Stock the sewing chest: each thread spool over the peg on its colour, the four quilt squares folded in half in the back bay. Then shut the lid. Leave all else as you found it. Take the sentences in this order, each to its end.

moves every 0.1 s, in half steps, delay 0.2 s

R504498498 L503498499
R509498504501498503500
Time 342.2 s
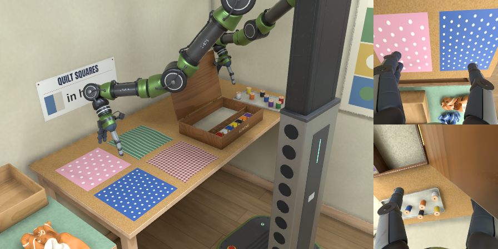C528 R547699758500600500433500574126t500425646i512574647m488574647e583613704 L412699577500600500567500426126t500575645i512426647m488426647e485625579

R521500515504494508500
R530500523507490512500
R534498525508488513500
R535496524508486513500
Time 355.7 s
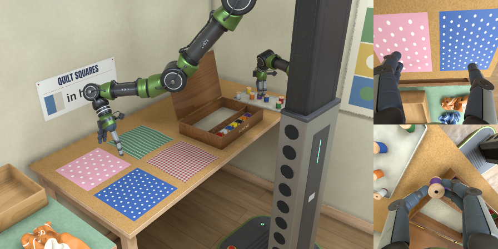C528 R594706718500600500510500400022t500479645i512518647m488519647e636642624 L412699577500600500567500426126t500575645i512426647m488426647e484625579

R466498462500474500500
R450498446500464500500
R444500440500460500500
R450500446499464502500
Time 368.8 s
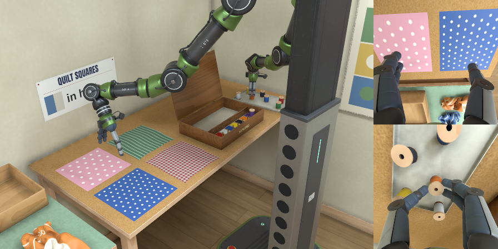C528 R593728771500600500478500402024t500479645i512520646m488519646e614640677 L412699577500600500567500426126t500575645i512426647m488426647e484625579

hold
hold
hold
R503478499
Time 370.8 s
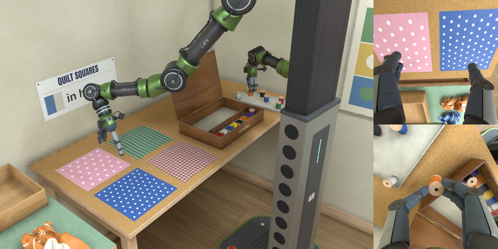C528 R583705731501600501520500402022t500480645i512519646m488518647e628645639 L412699577500600500567500426126t500575645i512426647m488426647e484625579

R476500387499466502500
R477500385499466502500
R476500387499468502500
R479500400499472502500
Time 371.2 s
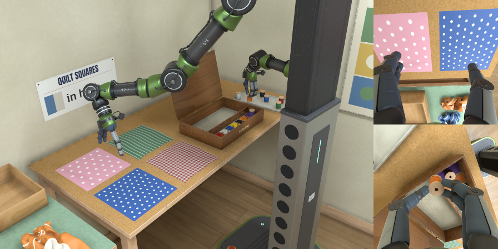C528 R579705713500600501538501408022t500480645i512519646m488518647e637643629 L412699577500600500567500426126t500575645i512426647m488426647e484625579

R484500421500478500500
R492500451497486501500
R498500474
hold
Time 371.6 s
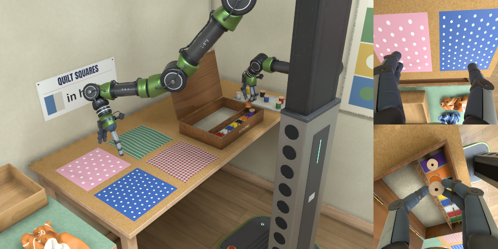C528 R575705697500600501552501414022t500480645i512519646m488518647e648640625 L412699577500600500567500426126t500575645i512426647m488426647e484625579

hold
hold
hold
R503506499
R502514501499500502500
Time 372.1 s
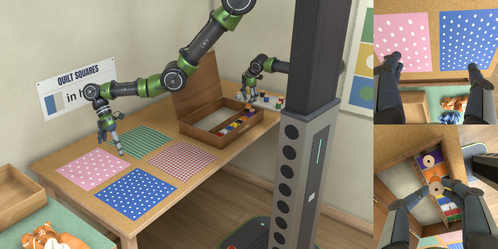C528 R575705695500600500553500415022t500480645i512519646m488518647e650639625 L412699577500600500567500426126t500575645i512426647m488426647e484625579

R502528501496500502500
R501536503495500504500
R501544503492500504500
R501544503492500504500
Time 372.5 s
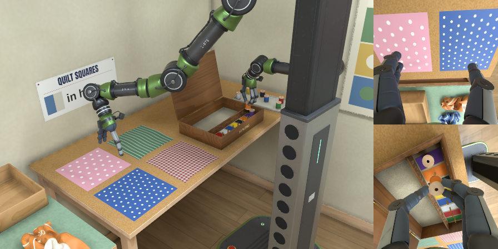C528 R575708695499600498553499415022t500480645i512519646m488518647e649639625 L412699577500600500567500426126t500575645i512426647m488426647e484625579

R502540504492500504500
R503532502495500504500
hold
R503508499
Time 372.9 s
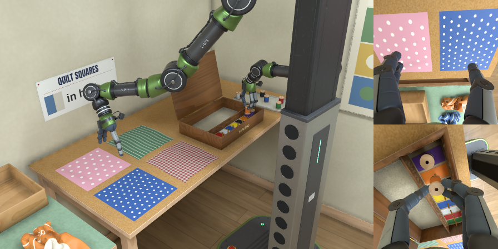C528 R574715696497600494553497416022t500480645i512519646m488518647e646640625 L412699577500600500567500426126t500575645i512426647m488426647e484625579

hold
hold
R503504499498500499500
R503506499498500496500
R502510501
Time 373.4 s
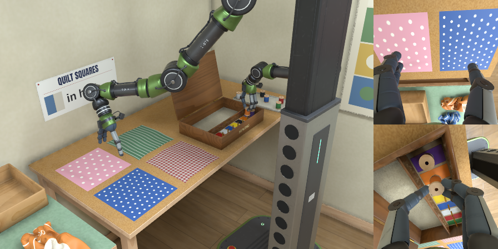C528 R574717696496600494553496416022t500480645i512519646m488518647e645640625 L412699577500600500567500426126t500575645i512426647m488426647e484625579

R502510501
R503510499
R503510499
R503512499
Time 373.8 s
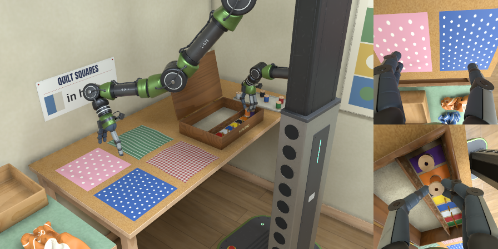C528 R574718696498600493553495416022t500480645i512519646m488518647e645641626 L412700577500600500567500426126t500575645i512426647m488426647e484625579

R503512499
hold
hold
hold
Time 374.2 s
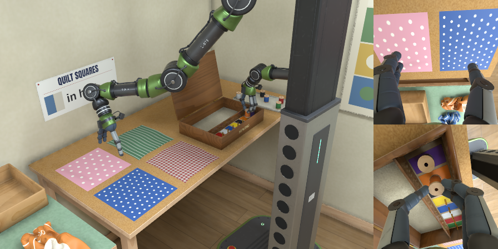C528 R574720696498600493553495416022t500480645i512519646m488518647e644641627 L412699577500600500567500426126t500575645i512426647m488426647e484625579

hold
R503504499
R503510499
R503514499
R503516499
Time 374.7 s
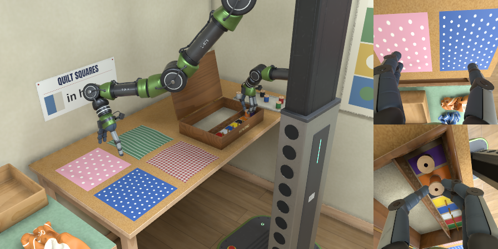C528 R574721696498600493553495416022t500480645i512519646m488518647e644641627 L412699577500600500567500426126t500575645i512426647m488426647e484625579

R503516499
R503514499
R503510499
hold
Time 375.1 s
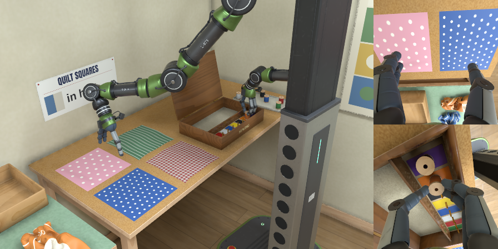C528 R574723696498600493553495416022t500480645i512519646m488518647e644641627 L412699577500600500567500426126t500575645i512426647m488426647e484625579

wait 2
Rt500507498i500495498m500493497
Rt500502499i500498499m500497499
Rt500499500i500501500m500501500
Rt500498500i500502500m500502500
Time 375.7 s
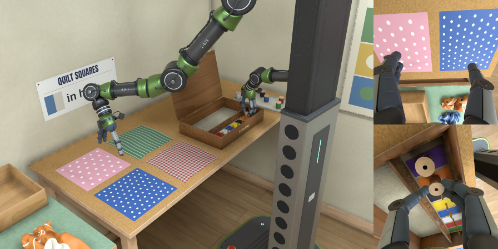C528 R574724696498600493553495416022t500480645i512519646m488519647e644641627 L412699577500600500567500426126t500575645i512426647m488426647e484625579

Rt500497500i500504500m500503500
Rm500503500
Ri500502500m500503500
Rm500503500
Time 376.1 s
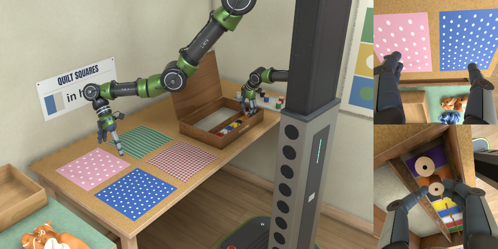C528 R574724696498600493553495416028t500477645i512522646m488521647e644641627 L412699577500600500567500426126t500575645i512426647m488426647e484625579

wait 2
R503478499
R503456499t500499501i500501501
R503440502500504500500
R507438505501508498500
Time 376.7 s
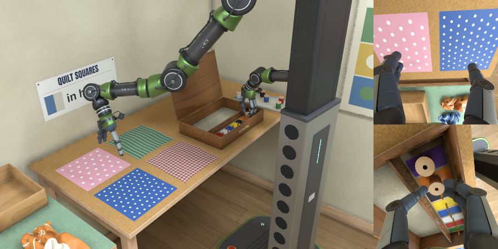C528 R574724696498600493553495416031t500476645i512523646m488524647e644641627 L412699577500600500567500426126t500575645i512426647m488426647e484625579

R513448521501516498500
R520462538503524499500
R529474564504530498500
R539482585504532498500
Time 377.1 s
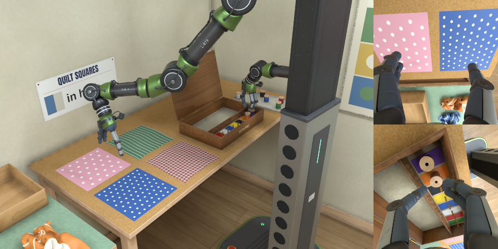C528 R575715697498600493550495414033t500474646i512524647m488525647e645640626 L412699577500600500567500426126t500575645i512426647m488426647e484625579

R548486603504532498500
R555488618504532498500
R561490627505532496500
R564490633505532496500
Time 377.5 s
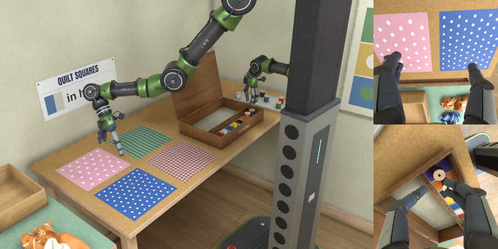C528 R580711709498600495535496406033t500474646i512524647m488525647e639642627 L412699577500600500567500426126t500575645i512426647m488426647e484625579

R564492633505532496500
R562494632507532497500
R558498624505532496500
R555500615504532498500
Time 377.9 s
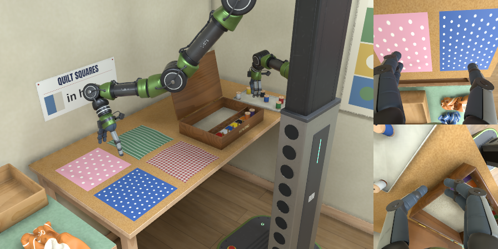C528 R589710729499600497518498402033t500474646i512524647m488525647e629644635 L412699577500600500567500426126t500575645i512426647m488426647e484625579

R550506607504530498500
R550512604503530499500
R546520602501530498500
R546526602501532498500
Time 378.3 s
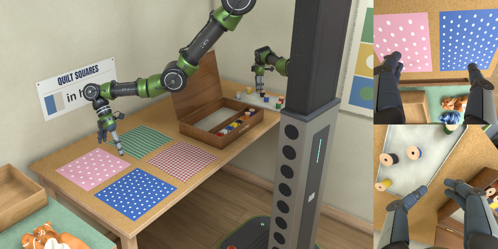C528 R598710749500600499500499400033t500474646i512524647m488525647e623645649 L412699577500600500567500426126t500575645i512426647m488426647e484625579

R548534600501532498500
R545538597502530501500
R540534583502526501500
R532528566500520500500
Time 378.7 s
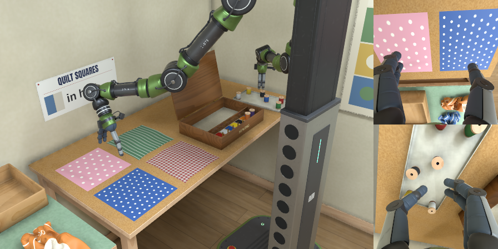C528 R605714765500600500483500401033t500474646i512524647m488525647e620643665 L412699577500600500567500426126t500575645i512426647m488426647e484625579

R521516541
R511506520501506498500
hold
R503500499
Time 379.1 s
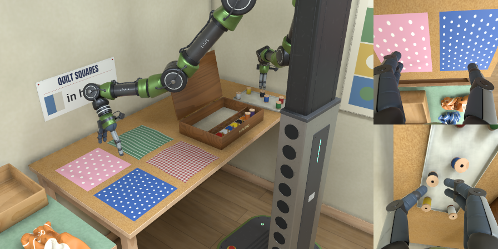C528 R610719777500600499471499404033t500474646i512524647m488525647e619640678 L412699577500600500567500426126t500575645i512426647m488426647e484625579

hold
hold
R503506499t500495500i500506500m500505500
R503512499
